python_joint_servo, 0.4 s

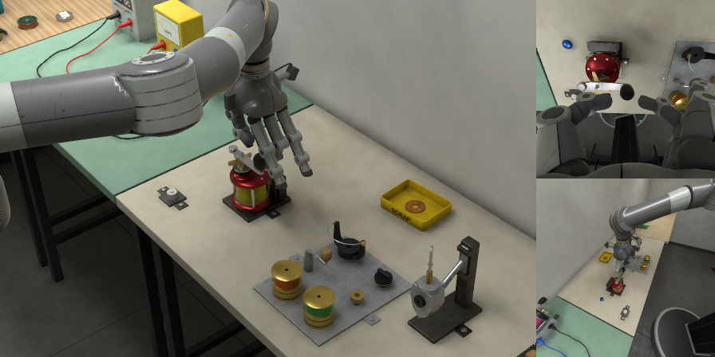R joints 66 81 77 89 127 -92 -21, 627 -233 175, 0 0 -100, -36 -93 0, 40, tips 0 -33 158, 30 109 169, 0 30 160, -30 110 169. Torso joints 896. Camera -539 -1030 1159, 67 45 -60, 53 -85 -4
arm.servo_j([1.145, 1.416, 1.340, 1.546, 2.213, -1.609, -0.359])
arm.gripper.move(0.040)
arm.move_thumb(0.000, -0.033, 0.158)
arm.move_index(0.030, 0.109, 0.169)
arm.move_middle(0.000, 0.030, 0.160)
arm.move_ring(-0.030, 0.110, 0.169)
torso.move(0.896)

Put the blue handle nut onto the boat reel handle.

arm.servo_j([0.982, 1.301, 1.283, 1.437, 2.357, -1.589, -0.007])
arm.gripper.move(0.042)
arm.move_thumb(0.000, -0.034, 0.158)
arm.move_index(0.030, 0.120, 0.161)
arm.move_middle(0.000, 0.032, 0.160)
arm.move_ring(-0.030, 0.124, 0.157)
